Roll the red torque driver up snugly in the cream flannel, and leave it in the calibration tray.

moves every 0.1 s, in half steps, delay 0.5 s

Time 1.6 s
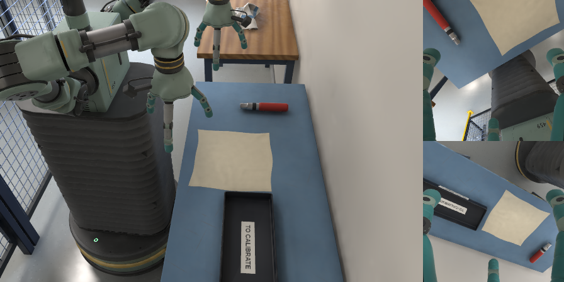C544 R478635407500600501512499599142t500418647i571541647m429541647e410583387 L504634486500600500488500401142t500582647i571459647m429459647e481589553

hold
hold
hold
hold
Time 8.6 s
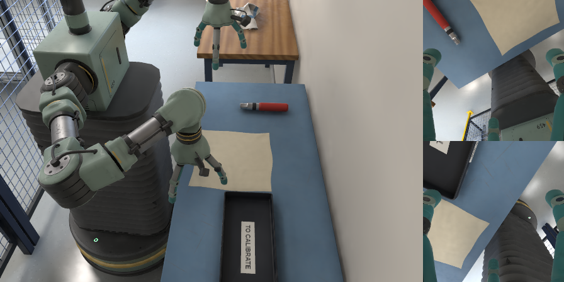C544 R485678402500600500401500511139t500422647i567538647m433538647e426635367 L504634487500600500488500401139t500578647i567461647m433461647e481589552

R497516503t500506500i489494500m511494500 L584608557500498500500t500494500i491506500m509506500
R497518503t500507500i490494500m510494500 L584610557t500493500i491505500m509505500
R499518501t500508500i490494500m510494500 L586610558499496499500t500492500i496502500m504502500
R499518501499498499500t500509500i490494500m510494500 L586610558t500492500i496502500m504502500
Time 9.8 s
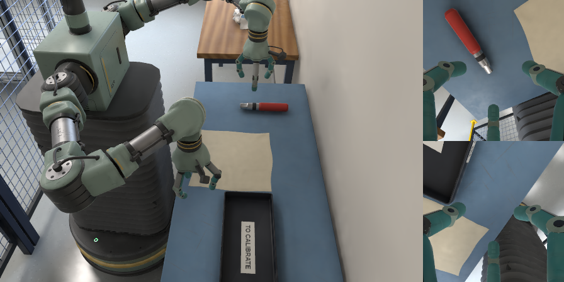C544 R485686402500600500401500510062t500454646i531518647m469518647e425638366 L537676508500600500491500400080t500552647i540477646m460477646e496616566

R497502503t500504499i495497498m505497498 L523540520
Rt500513497i488493495m512493495
Rt500500501i500501500m500501500
Rt500498501i505503502m495503502
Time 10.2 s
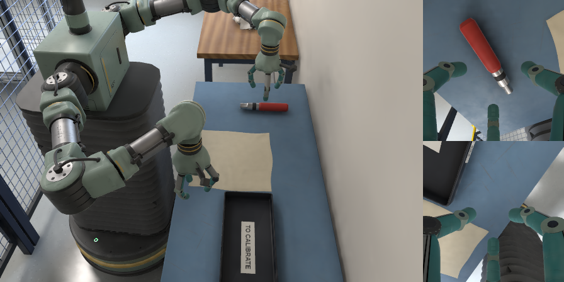C544 R485688402500600500401500510046t500468646i526515646m474515646e425639366 L547692515499600500492500400081t500549647i541476647m459476647e498627566

hold
hold
hold
hold
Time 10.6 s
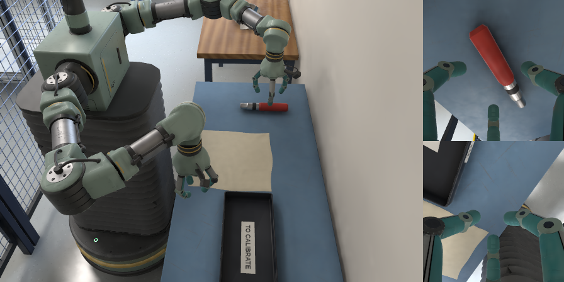C544 R485688402500600500401500510028t500475645i518510643m482510643e425639366 L551697517500600500492500400081t500549647i542476647m458476647e499630565

L496496501
L494494503
hold
hold
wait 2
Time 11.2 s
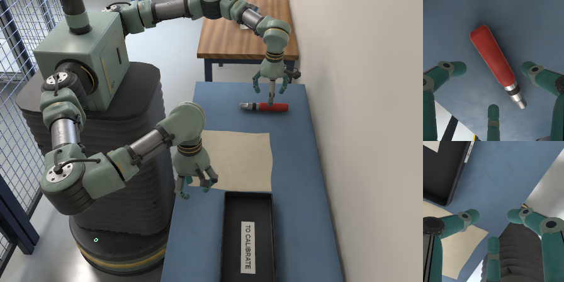C544 R485688402500600500401500510044t500470646i526515646m474515646e425639366 L551697517500600500492500400081t500549647i542476647m458476647e499631565

L499514501t500493500i494503500m506503500
L499532501t500488500i490506500m510506500
L499550501t500488500i490506500m510506500
L499558499t500487500i490506500m510506500e506548491
L499556499t500487500i489506500m511506500
L497548497t500487500i489506500m511506500
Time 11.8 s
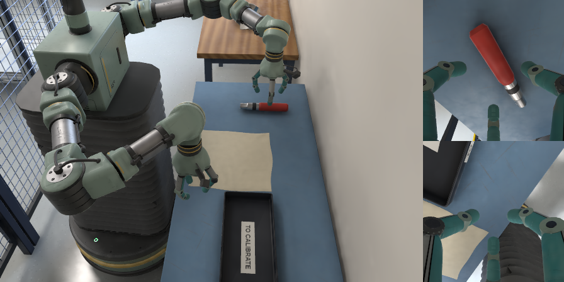C544 R485688402500600500401500510044t500470646i526515646m474515646e425639366 L550697517500600500492500400081t500549647i542476647m458476647e499630566

L497532497t500494500i491505500m509505500
Lt500501499i495503500m505503500
L496514499t500495498i498504498m503503498
L497508497500500500500t500488496i493507496m507507496
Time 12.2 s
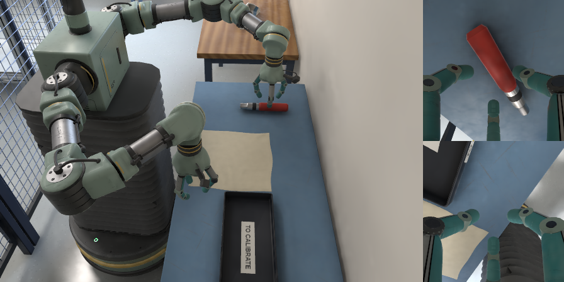C544 R485688402500600500401500510044t500470646i526515646m474515646e425639366 L550704517500600500492500400053t500533647i530483647m470483647e500636565

Lt500482494i488510494m512510494
Lt500482493i487512493m513512493
hold
Lt500484494i490513494m510513494
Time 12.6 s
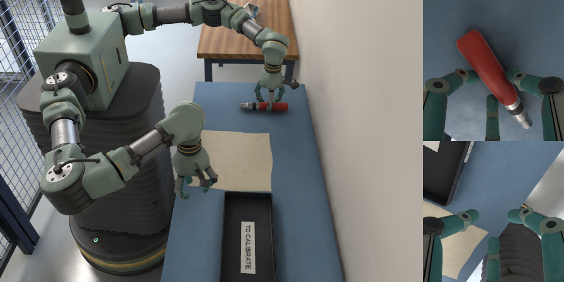C544 R485688403500600500401500510044t500470646i526515646m474515646e425639366 L550708516500600500492500400039t500529647i522485647m478485647e500639565

Li492512495
hold
Lt500483494i492513495m508513495
hold
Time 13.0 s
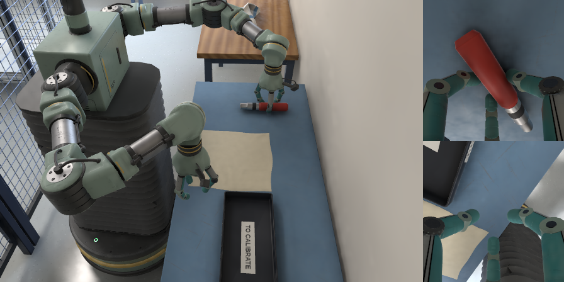C544 R485688402500600500401500510044t500470646i526515646m474515646e425639366 L550709516500600500492500400034t500527647i518485645m481485645e500639565

hold
L494480497i493513496m508514495
L489460492
L481436482
L473420473500498500500t500482493i494513495m507514495
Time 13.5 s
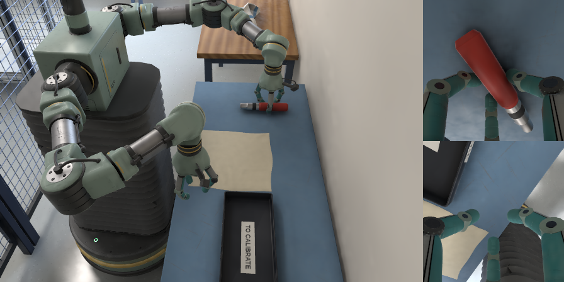C544 R485688402500600500401500510044t500470646i526515646m474515646e425639366 L550709516500600500492500400033t500527647i518485645m482486645e500639565

L464420462500484500500
L456430451500468500500
L444448437500444500500
L434464424500426500500i495513496m506514495
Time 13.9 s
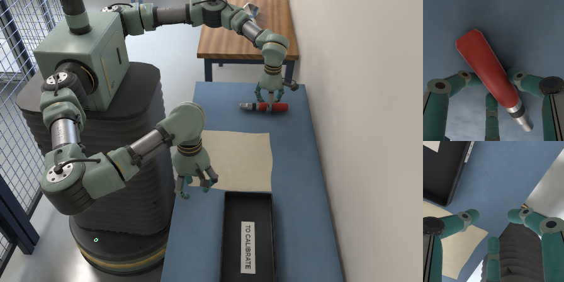C544 R485689402500600500401500510044t500470646i526515646m474515646e425639366 L550707515500600500492500400033t500528648i518486645m482487645e500636565

L425478416500412500500
L418486409500408500500
L417490408500404500500
L414494405500404500500t500481492i496513496m505514495
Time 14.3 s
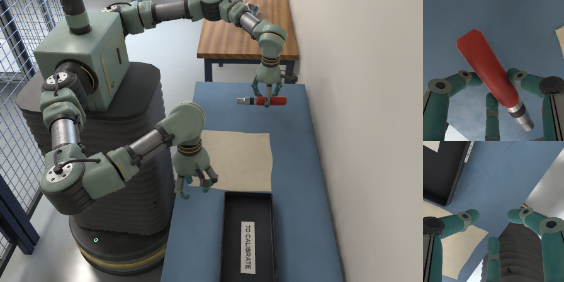C544 R485688402500600500401500510044t500470646i526515646m474515646e425639366 L545696509500600500501500400033t500529648i518487645m481487645e499630562

L415494403500404500500
L415496403500404500500e495522425
L415498403497404500500
L418502406497404500500
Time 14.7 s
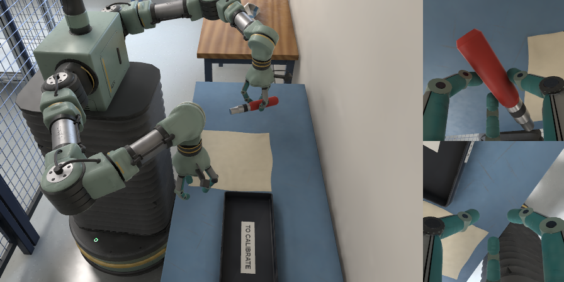C544 R485688402500600500401500510044t500470646i526515646m474515646e425639366 L535693496500600501543500410033t500529648i518487645m481487645e499628556

L421510412499414499500
L427518417500426500500
L430530423500450500500
L436540429
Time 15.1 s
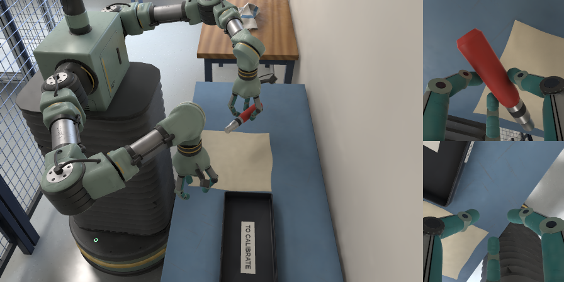C544 R485688402500600500401500510044t500470646i526515646m474515646e425639366 L523692481500600501580501441033t500529648i519487645m481488645e498630546

L444542440
L458536454t500480492i497513496m504513496
L474524472
hold
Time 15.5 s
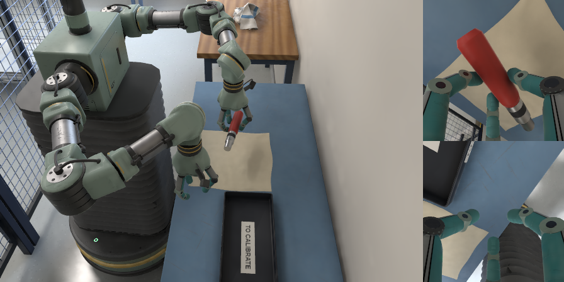C544 R485688402500600500401500510044t500470646i526515646m474515646e425639366 L511694468500600500598500480033t500529648i519487645m481488645e496634535

hold
hold
hold
L499512501
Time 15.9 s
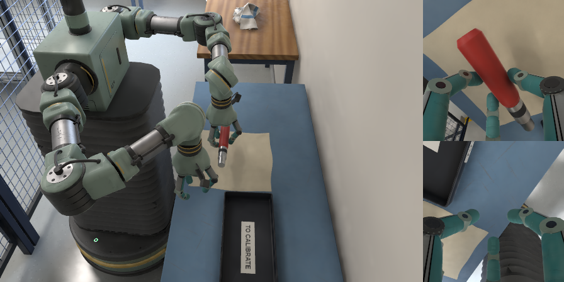C544 R485688402500600500401500510044t500470646i526515646m474515646e425639366 L504701458500600500599500489033t500529648i519487645m481488645e494639528

L500528500
L501536501500498500500
L501534501
L500522503
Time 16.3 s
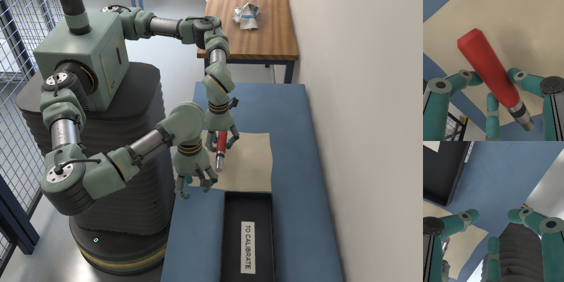C544 R485688403500600500401500510044t500470646i526515646m474515646e425639366 L503702457500600500599500489033t500529648i519487645m481488645e494640527

hold
hold
hold
hold
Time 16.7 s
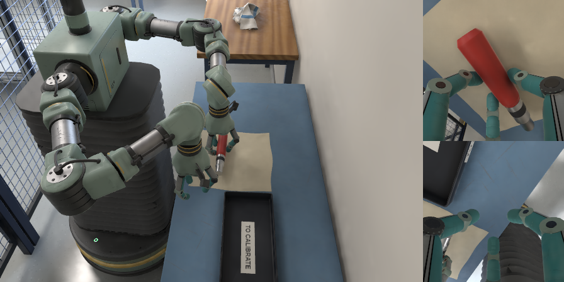C544 R485688402500600500401500510044t500470646i526515646m474515646e425639366 L503707457500600500599500489033t500529648i519487645m481488645e494643527

R497500511 L499498501t500489496i498505498m503505498
R496504524 Lt500501500i499500500m501500500
R495510540 Lt500502500i501499500m499499500
R494516552 L497494503t500502500i503499500m497499500
R494520564 L497478503t500503500i504499500m496499500
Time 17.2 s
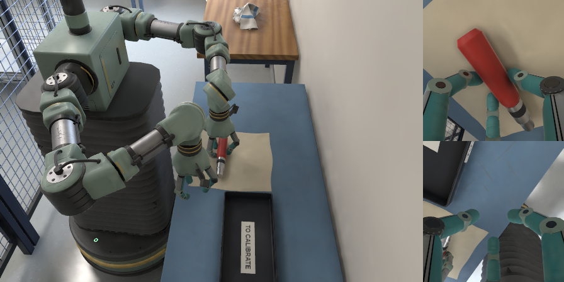C544 R485688402500600500401500510044t500470646i526515646m474515646e425639366 L503709457500600500599500490033t500529648i519487645m481488645e494644527

R491522572 L497460503t500506499i509496500m490496500
R491524578 L492442511t500507499i510495501m489495501
R491526578 L483436523t500504499i509496501
R492530576 L465446547t500501500
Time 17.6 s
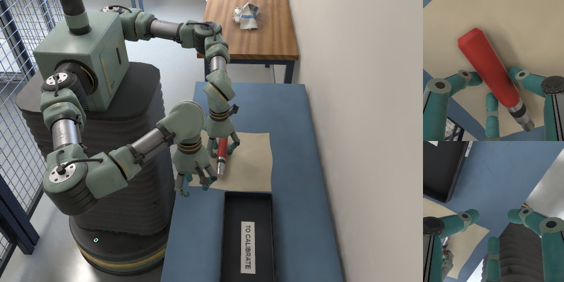C544 R484690407500600500401500510044t500470646i526515646m474515646e427640366 L503709457500600500599500490037t500532648i520486645m481486645e494644527

R494534572 L447462568t500499500m497499501
R495536562 L435480587i502500500m498500500
R496536555 L429492596
R498538545 L435514587
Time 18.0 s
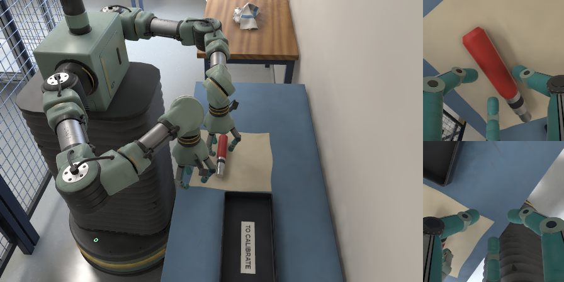C544 R483694417500600499401500510044t500470646i526515646m474515646e433642369 L502702458500600500599500490056t500539647i529482646m470482646e495640528

R499538538 L446532570e515540559
R499534530 L464546546e509548534
R500528523 L479546527e504544516
L490534513
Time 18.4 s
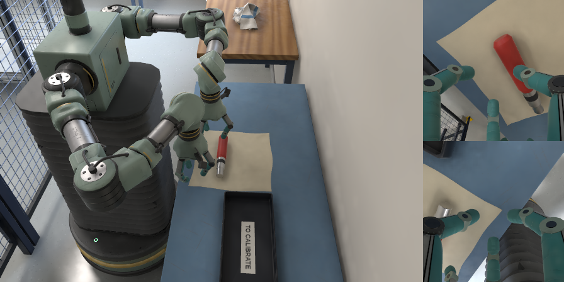C544 R483699427500600499401500510044t500470646i526515646m474515646e440646372 L494698468500600500599500489059t500538647i532481646m468481647e498637539

hold
R497500506 L497506503
hold
hold
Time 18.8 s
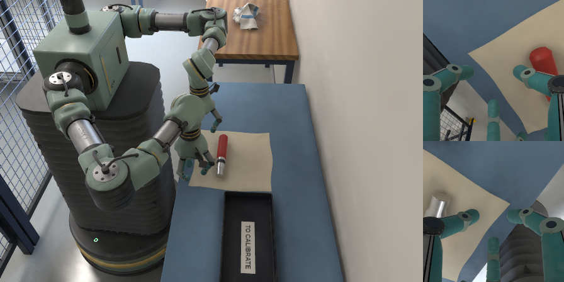C544 R483705432500600500401500510044t500470646i526515646m474515646e443649374 L488703477500600500599500489059t500538647i533481646m467481646e499642546

hold
hold
hold
R499502501 L497500503t500494499i496502500m504502500
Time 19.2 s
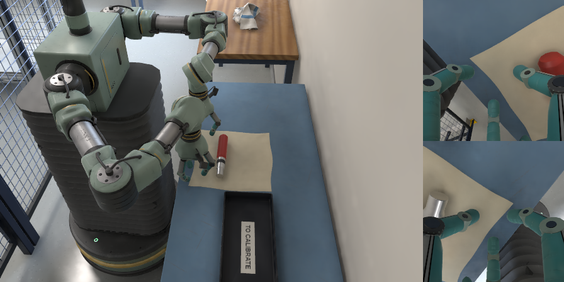C544 R483706433500600500401500510044t500470646i526515646m474515646e444650375 L487706477500600500599500490059t500538647i533481646m467481646e499644546

R497508503 L497506503
R497514503 L494512503t500494500i496502500m504502500
R496518501 L497514503t500496500i496502500m504502500
R497516503 L497512503i497502499m503502499
R499514501 L497510503t500493498i491505497m509505497
R499512501 L497508503t500498500i498501500m502501500
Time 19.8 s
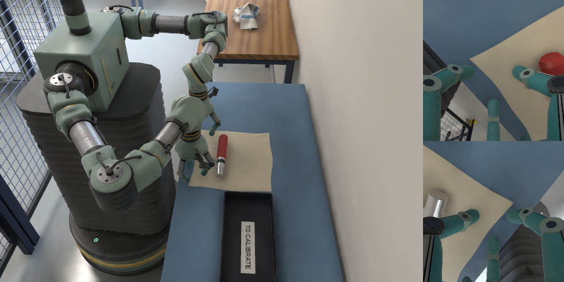C544 R483707433500600500401500510044t500470646i526515646m474515646e444650375 L487706478500600500599500490053t500534646i530483646m470483646e499644546

L499506501t500495499i494503499m506503499
R499506501 L499504501t500503501i503498502m497498502
R499504501 L499502501
L499502501t500504501
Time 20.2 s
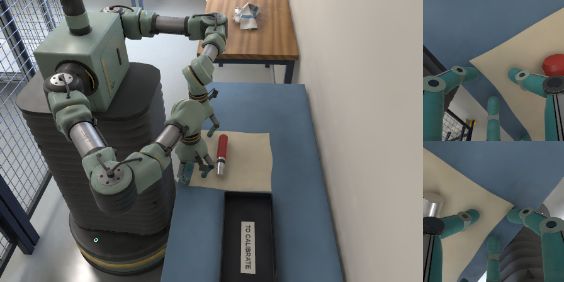C544 R483710433500600500401500510044t500470646i526515646m474515646e444652375 L487709478500600500599500489043t500529646i525485645m474485645e499646546

Rm499501501
Ri501501501
hold
hold
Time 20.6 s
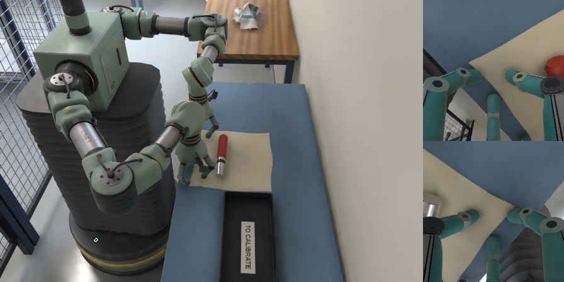C544 R483710433500600500401500510044t500470646i526515646m474515646e444653375 L487710478500600500599500489040t500528646i524486646m476486646e499647546

R499502501t500504501i496498501m503498501 Lt500495500i496503500m504503500
R501502501t500504500i496498500 L501500501
R503500500t500505500m504498500 L504500501i496503500
R506502500t500506500i495497500m505497500 L506500500t500495500i495502500m504502500
R506500500i496497500 L507500501i496502500m504502500
R506500500t500505500i496498500m504497500 L506500500t500496500i496502500m504502500
R506500500t500505500i496497500m504497500 L506500500t500496500i496503500m504502500
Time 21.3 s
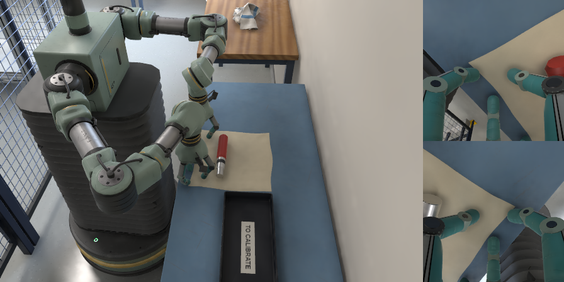C544 R483710433500600500401500510042t500472647i525515647m475515647e444652375 L487710478500600500599500489040t500528646i524486647m476486647e499647546

R506500500t500505500i496497500m504497500 L507500501t500496500i496503500m504502500
R507500501t500505500i496497500m504497500 Lt500496500i496503500m504503500
R507500501t500505500i496498500m504497500 L506500503t500496500i496503500m504503500
R507500501t500505500i496498500m504497500 L506500503t500496500i496503500m504503500
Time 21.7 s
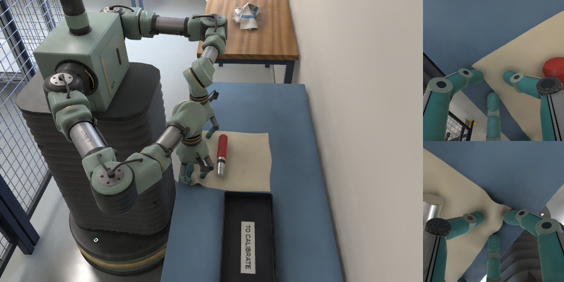C544 R483710433500600500401500510030t500478647i520512647m479513647e444652375 L488710478500600500599500490028t500522646i519489647m481489647e499647546

R506500500t500505500i496498500m504497500 L507500501t500496500i496502500m504502500
R506500500t500505500i496497500m504497500 L507500501t500496500i496502500m504502500
R506502500t500505500i496497500m504497500 L506500500t500496500i496502500m504502500
R506500500t500505500i496497500m504497500 L506500500t500496500i496503500m504503500
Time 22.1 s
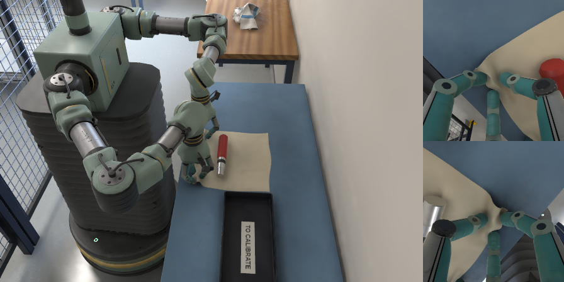C544 R485710433500600500401500510019t500484647i516509647m484510647e445652375 L489710477500600500599500489018t500517646i515491647m485491647e499647547

R506500500t500505500i496498500m504497500 L506502500t500496500i496503500m504503500
Rt500505500i496497500m504497500 L504502501t500496500i496503500m504503500
R503502500t500506499i495497499m505496499 Lt500496500i495503500m504503500
Rt500502499i496497499m502498499 Lt500495500m505503500
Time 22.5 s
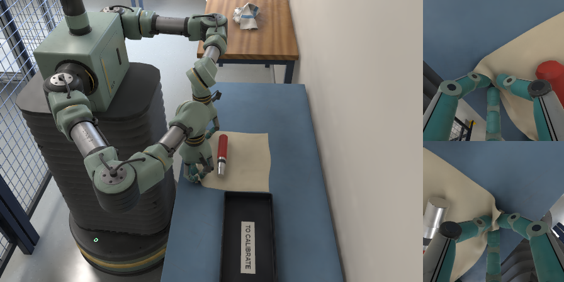C544 R486710433500600500401500510008t500490646i511506647m489507647e445652375 L490710477500600500599500490008t500512646i510494647m489494647e499647547

Rt500509495i490493494m510493494 Li494504499m506504499
Rt500515491i482489488m518488488 Lt500498498i498502498
Rt500520488i477486483m523485483 Lt500490495i488508493m511507493
Lt500483491i481512487m519512487
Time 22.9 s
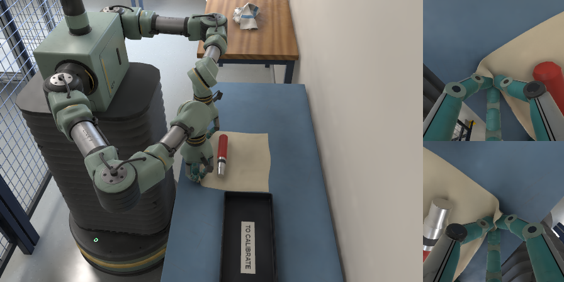C544 R486710432500600500401500510004t500493648i509506648m491507648e445652376 L491710477500600500599500489002t500509647i507495647m493495647e499646546

Lt500479489i475515482m524515482
Rm522485484 Lt500479488
hold
R501500501 L501502504
R504490501 L506492503
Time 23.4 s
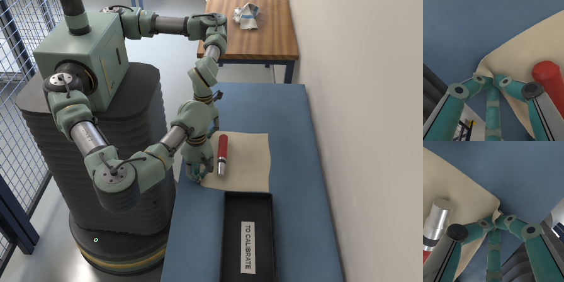C544 R487710432500600500401500510002t500494647i508506647m492507647e445652376 L491710477500600500599500489000t500509648i506495648m494495648e499646546

R508478500 L510482501
R514466500 L516470501
R518456498500502500500 L517460500
R521454498500502503500 L523456500
R527456498 L528458500
R535462498500500506500 L533464498500500503500
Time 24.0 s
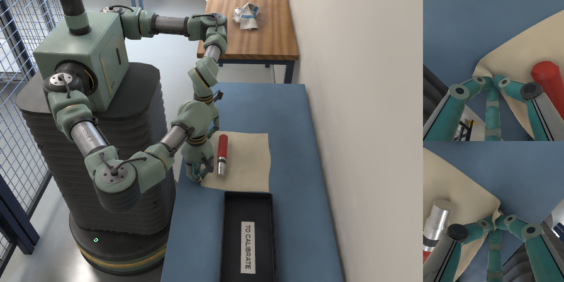C544 R487710432500600500401500510002t500494647i508506647m493507647e446652376 L492710477500600500599500489000t500508648i505495648m494495648e499646547

R540468497501500507500 L538470498500500506500
R545478497500500508500 L542478497500500508500
R547486495502500510500 L545486497502500510500
R549494495500500514500 L548494497500500514500
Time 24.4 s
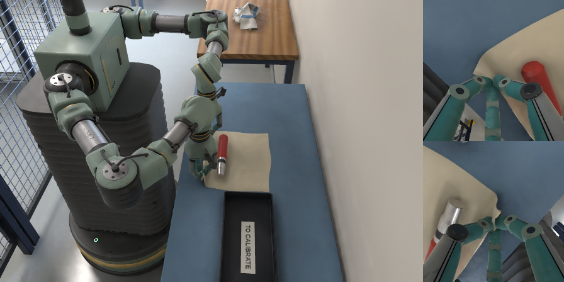C544 R490704432500600500401500511002t500494647i508506647m493507647e448648377 L495704477500600500599500490000t500508648i505495648m494495648e499642547

R547502495502500516500 L545500497500500517500
R542506497502500516500 L540504500500500517500
R531508497502500513500 L530506498500500514500
R520504500500500508500 L517504500
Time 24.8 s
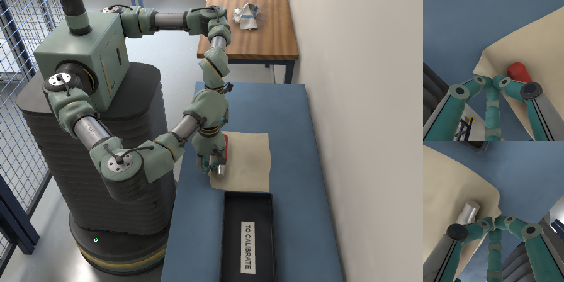C544 R496700431496600500401496511002t500494647i508506647m493507647e452645380 L501700476497600500599503490000t500508648i505495648m494495648e499639546

hold
R501498501
hold
R499496501500500500500
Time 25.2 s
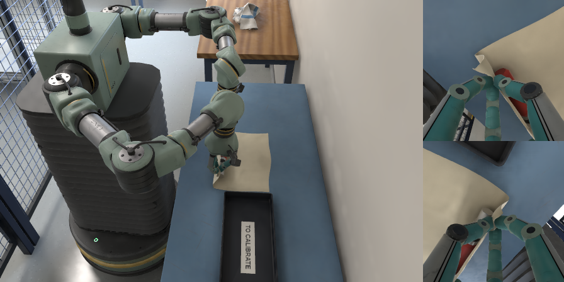C544 R503701430488599501401488511002t500494647i508506647m493507647e457644384 L507701475488599501599512490000t500508648i505495648m494495648e499640543

hold
hold
hold
R497498503
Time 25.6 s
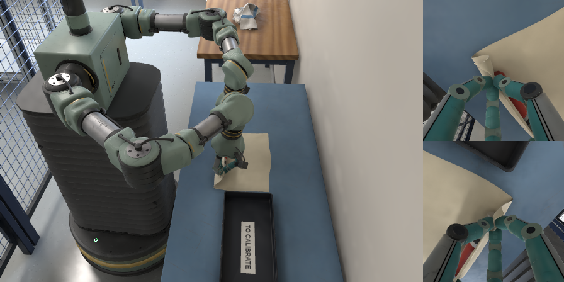C544 R505701430485599501402485511002t500494647i508506647m493507647e458644386 L509701475486599501598514489000t500508648i505495648m494495648e499640543

Rt500515491i482489487m517487487 Lt500484491i482512486m519512486
Rt500501496i494496494m505494494 Lt500497495i496504493m505504493
Rt500489499i506503499m493501499 Lt500509499i509497498m492496498
Rt500486500i509505500m490503500 Lt500512499i513495499m488494499
Rt500486501i511506501m488505501 Lt500513501i514494501m486494501
Rt500493500i507504501m493504501 Lt500506500i508496501m492496501
Rt500499500i503501500m498501500 Li503498500m497499500
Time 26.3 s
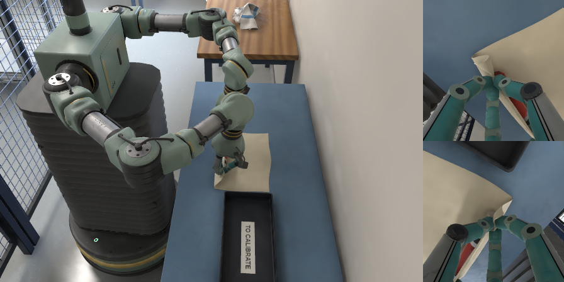C544 R505701430485599501402485511002t500494647i508506647m493507647e458644386 L509701475486599501598514489000t500508648i505495648m494495648e499640543

Lt500499500
Ri499500500 Li499500500
hold
R501498501499500496500 L504500501500500497500
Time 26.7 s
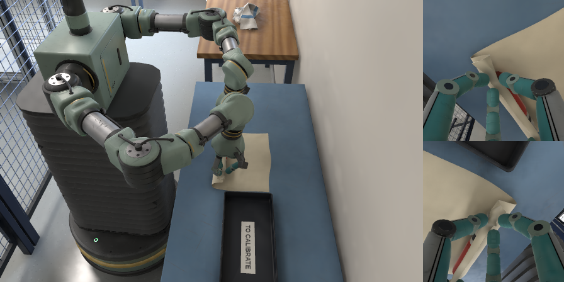C544 R505701430485599501402485511024t500479647i517510646m483510646e458644386 L509701475486599501598514489023t500521647i517491646m483490647e499640543

R504500501498500490500 L513504501500500492500
R513504501 L521506501500500489500
R520504500500500492500 L527506501
R524506498 L527506501
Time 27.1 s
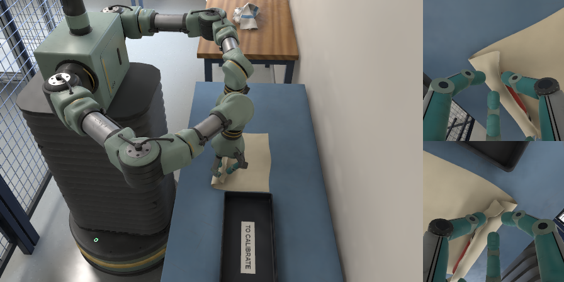C544 R505701430485599501402485511025t500480647i518510647m482510646e458644386 L509701475486599501598514489025t500520647i518490646m482490646e499640543

R527508498 L528508500
R524498498 L525496500
R521480501 L523476500
R514462511497506500500 L514456511
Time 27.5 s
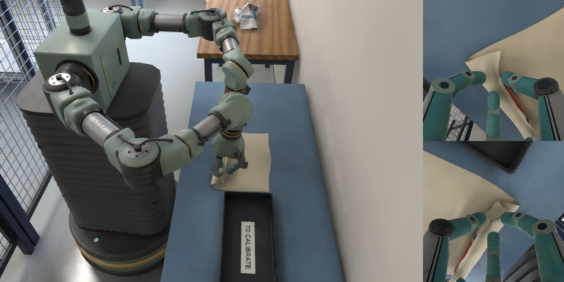C544 R506702430489599501401488511025t500480647i517510647m482510646e458645385 L511702475489599501599511489025t500520647i517490646m482490646e499640542

R505450527497514500500 L507444530500496497500
R491458550497526500500 L492448562499490496500
R477474570496538501500 L477458595499486493500
R466492584496546501500 L466468621500482492500
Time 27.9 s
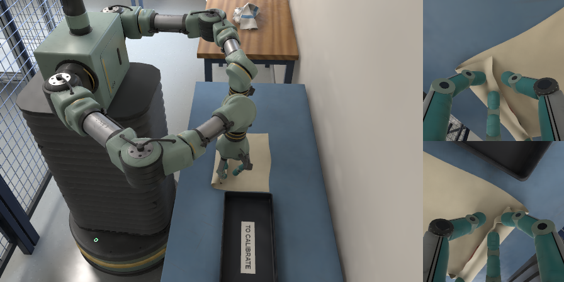C544 R510703429490599501401490511025t500480647i517510647m482510646e460645387 L516703475490600501599510490025t500520647i517490646m482490646e498640541

R460502590496550501500 L456474636501480490500
R457504590494550500500 L455478635501478490500
R457506587496548501500 L456480625500480492500
R461504577496542501500 L464482602499484493500
